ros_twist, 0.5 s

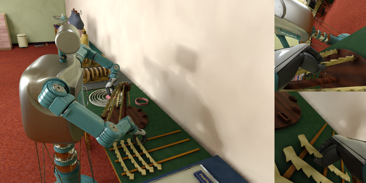R 483 12 37, 0 0 -100, 94 34 0, 19, tips 15 30 124, 20 64 125, 5 65 125. L 298 419 184, 27 -24 -93, 59 80 -3, 7, tips 15 -35 124, 22 -56 125, 4 -56 125. Base. Camera 341 -1077 950, 9 89 -44, 100 -8 4

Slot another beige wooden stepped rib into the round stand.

right_twist: {linear: {x: 0.031, y: 0.013, z: 0.134}, angular: {x: 0.23, y: 0.14, z: -0.25}}
right_gripper: {position: 0.004}
right_thumb: {thumb_x: 0.000, thumb_y: 0.000, thumb_z: 0.000}
right_index: {index_x: 0.000, index_y: 0.000, index_z: 0.000}
right_middle: {middle_x: 0.000, middle_y: 0.000, middle_z: 0.000}
left_twist: {linear: {x: -0.021, y: 0.014, z: 0.085}, angular: {x: -0.02, y: -0.01, z: -0.02}}
left_gripper: {position: 0.017}
left_thumb: {thumb_x: 0.000, thumb_y: 0.005, thumb_z: 0.000}
left_index: {index_x: 0.000, index_y: -0.011, index_z: 0.000}
left_middle: {middle_x: 0.000, middle_y: -0.011, middle_z: 0.000}
cmd_vel: {linear: {x: 0.000, y: 0.000}, angular: {z: 0.000}}
